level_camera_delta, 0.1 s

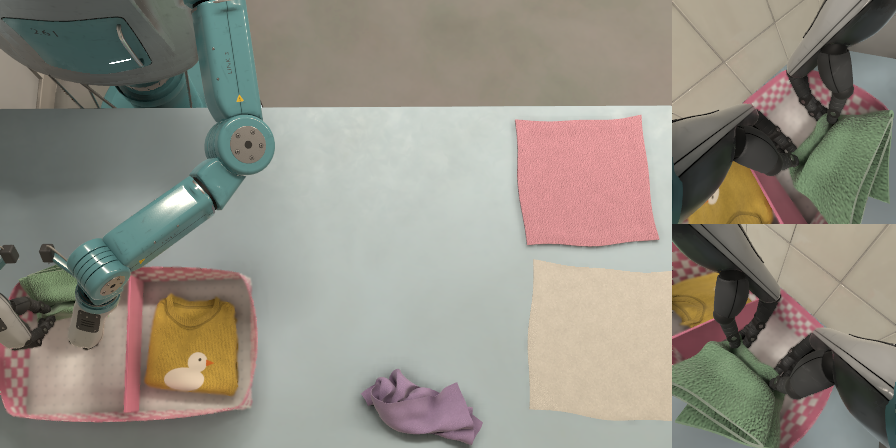R -503 1175 119, 18 95 26, 25 21 -95, 3, tips 17 37 125, 21 54 126, 5 55 124. L -420 1175 120, -18 95 25, 24 -20 95, 0, tips 16 -36 125, 22 -50 126, 4 -51 124. Base. Camera 2042, 0 97 23, 100 0 0

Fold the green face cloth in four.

R499508489499500501497t503532484i498478489m500491496 L501508489499500500499t503466484i495523488m501507496 B500500500
